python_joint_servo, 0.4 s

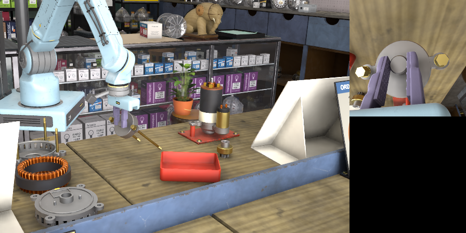R joints 47 35 7 111 -17 40 -96, 411 -317 111, -1 1 -100, -76 65 1, 23. Torso joints 583. Base. Camera 615 -1601 527, -2 96 -29, 100 3 3
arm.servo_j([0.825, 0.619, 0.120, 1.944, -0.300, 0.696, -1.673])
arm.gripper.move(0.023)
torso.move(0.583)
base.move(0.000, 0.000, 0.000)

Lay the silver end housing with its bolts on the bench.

arm.servo_j([1.165, 0.756, 0.339, 1.927, 0.001, 0.661, -2.093])
arm.gripper.move(0.000)
